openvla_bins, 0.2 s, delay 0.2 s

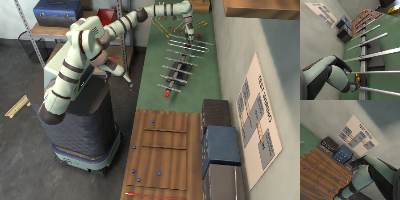R -118 -61 952, 0 65 76, 95 23 -20, 81, tips 13 -10 103, 18 89 104, 3 90 105. L 247 -379 1635, 1 65 76, -35 -71 61, 19, tips 13 -17 104, 13 -62 105, 5 -36 63. Base. Camera 1134, -1 -65 -76

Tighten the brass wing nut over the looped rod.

128 128 128 128 128 128 255 128 128 128 128 128 128 128 128 128 128 128 127 128 128 128 31 128 126 128 128 131 128 128 128 128 128 128 128
